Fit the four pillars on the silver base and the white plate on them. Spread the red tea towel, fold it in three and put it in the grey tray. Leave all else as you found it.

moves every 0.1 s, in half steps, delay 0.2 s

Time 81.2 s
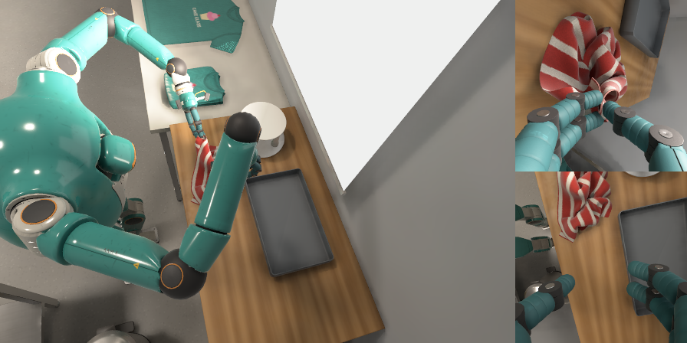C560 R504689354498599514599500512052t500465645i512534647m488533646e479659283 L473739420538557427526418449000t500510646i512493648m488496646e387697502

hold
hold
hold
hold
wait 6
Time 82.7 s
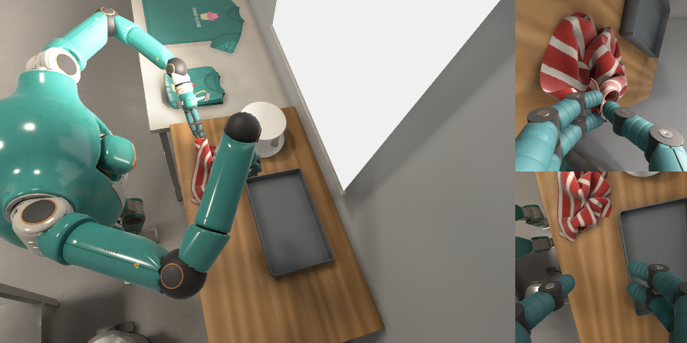C560 R504689354498599514599500512052t500465645i512534647m488533646e479659283 L473739420538557427526418449000t500510646i512493648m488496646e387697502

R501508496504484491500e490488478 L509446494502496500500
R499510496507478487500e489496475 L510438490502494500500
R499516496507474485500e491510474 L513432488500494500500
R501514496508470483500e490512469 L514426491500494500500
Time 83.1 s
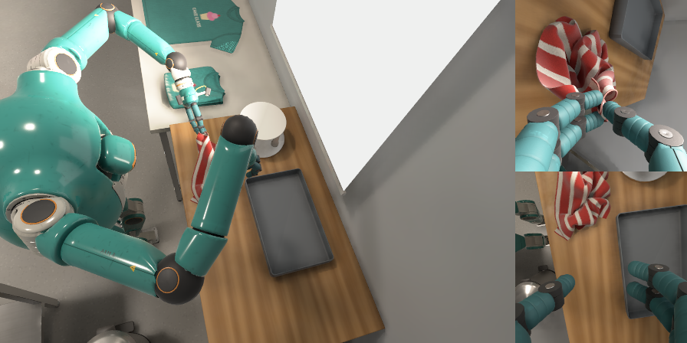C560 R504690354502599516598495521052t500465645i512534647m488533646e478658280 L474730419539558428527418449000t500510646i512493648m488496646e389693502

R501520496508468483500 L512430490500494500500
R501516496510470482500 L515424489500494500500e516460499
R501514494510470482500 L513422488500494500500e519460498
R501516494508470481500e488526471 L513426488500494500500e519466496
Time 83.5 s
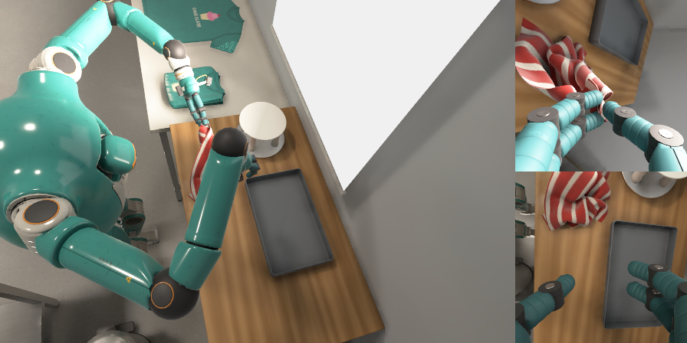C560 R505694354510597523589481541052t500465645i512534647m488533646e476660274 L477714416543558430530418450000t500510646i512493648m488496646e392686503

R501520494508470483500e490530471 L513430488e522470494
R501512496506470479500 L516422491498496498500e522468492
R501520496504470478500 L515428489500494500500
R501516496503472476500 L517426487500492500500
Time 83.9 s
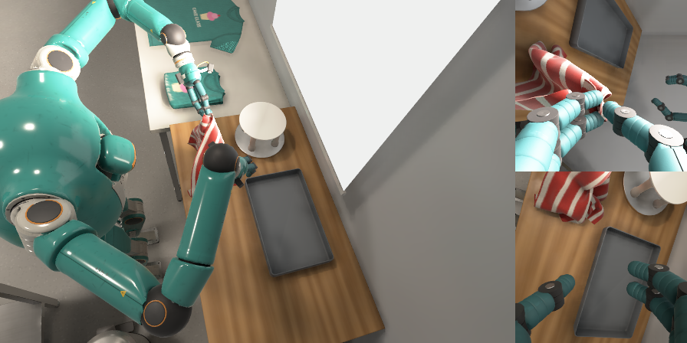C560 R505697353517593532574466558052t500465645i512534647m488533646e473665267 L480698414545558432531418451000t500510646i512493648m488496646e396678502

R501516494503474476500 L519426486500494500500
R501518496503472476500 L520428484500494500500
R501518496503472476500 L524430480500494500500
R501516494503472476500 L527432479500494500500
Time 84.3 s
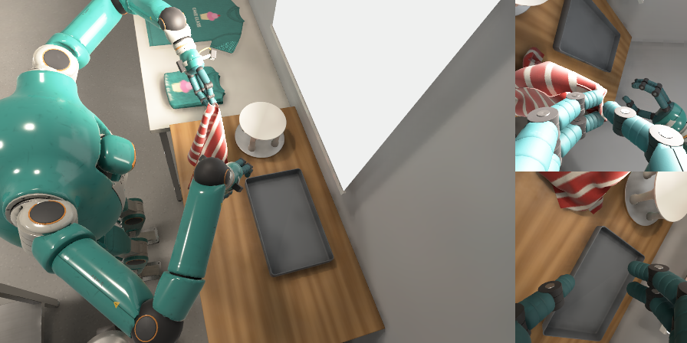C560 R505701352527588540550452572052t500465645i512534647m488533646e468669260 L484680411549558434534418453000t500510646i512493648m488496646e405670498

R501516494503474476500 L529434477500494500500
R501516496503474476500 L529434477498494498500
R501518496501474476500 L529436477498494498500
R501518494499476473500 L529436477500492500500
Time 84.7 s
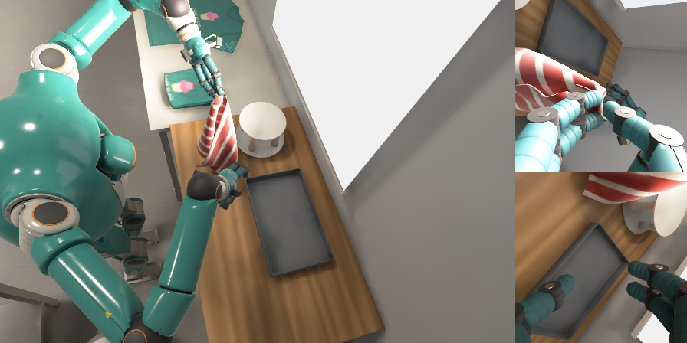C560 R506704351534581547524444579052t500465645i512534647m488533646e463672254 L490665406551558436536418455000t500510646i512493648m488496646e414664493

R501516496498476471500 L527438477500494500500
R501516496496478471500 L524444480500494500500
R501518496498478471500 L521456486
R501518496498478471500 L517466489500496498500
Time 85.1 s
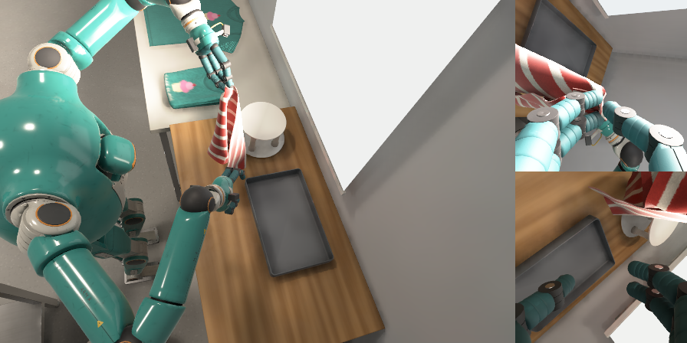C560 R506708350540575552500443582052t500465645i512534647m488533646e460673250 L495653401554558438538418457000t500510646i512493648m488496646e421658488

R501518496498478471500 L508482491
R503516495498478471500
R501516496496478471500
R501518496496480471500
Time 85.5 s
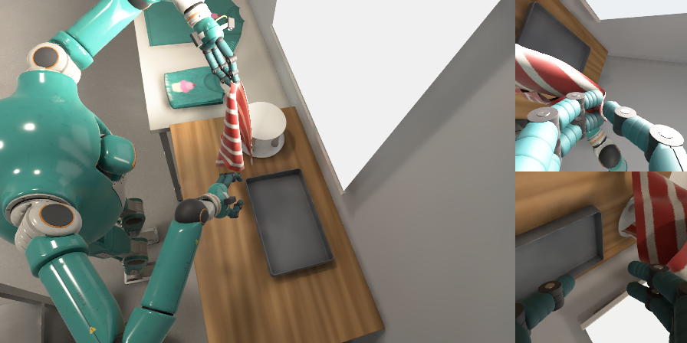C560 R506712349547566559471448581052t500465645i512534647m488533646e454675245 L498647399555558440538418457000t500510646i512493648m488496646e425654483

R501518496496482471500
R501518494494484468500
R503518495492486468500
R503518496492486468500
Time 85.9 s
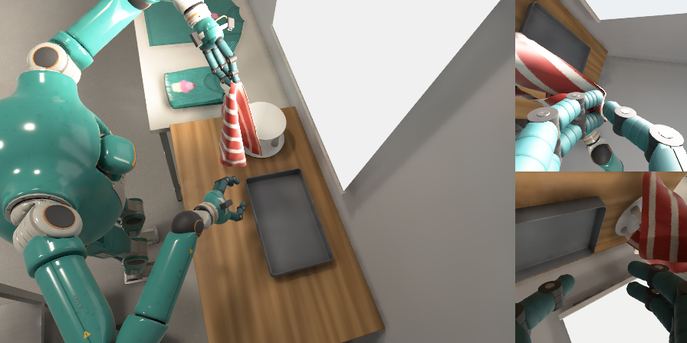C560 R507715349551558563452459577052t500465645i512534647m488533646e451676242 L498647399555557440538418457000t500510646i512493648m488496646e425654483

R501518496492486468500
R501518496493486466500
R501516496494486468500
R503514496494486470500
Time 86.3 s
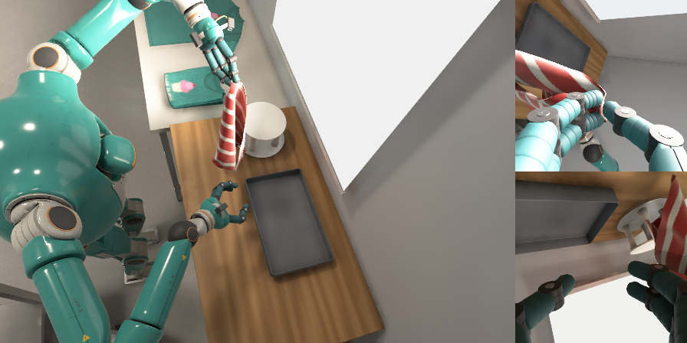C560 R507718348557549566435478573052t500465645i512534647m488533646e448679240 L498647399555557440538418457000t500510646i512493648m488496646e425654483

R503512496495488474500
R500510498496492481500
R500508498497496487500
R500504500498496491500
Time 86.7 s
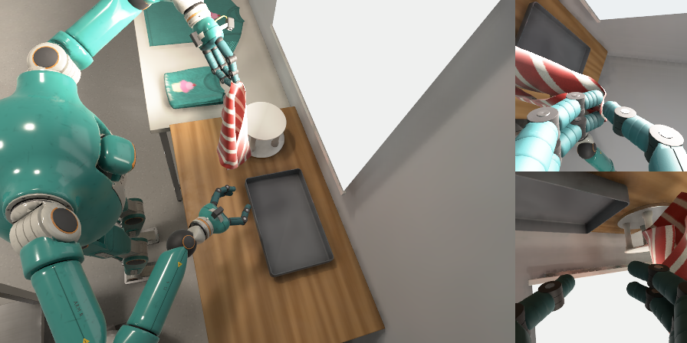C560 R507721347560540570426495567052t500465645i512534647m488533646e445684239 L498647399555557440538418457000t500510646i512493648m488496646e425654483

hold
hold
hold
hold
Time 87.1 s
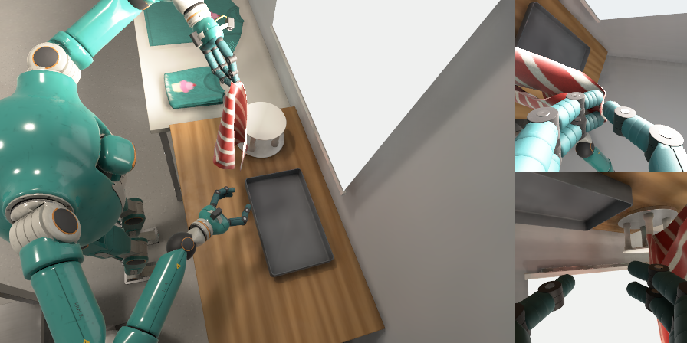C560 R507722347560538571424500565052t500465645i512534647m488533646e444686238 L498647399555557440538418457000t500510646i512493648m488496646e425654483

hold
hold
hold
hold
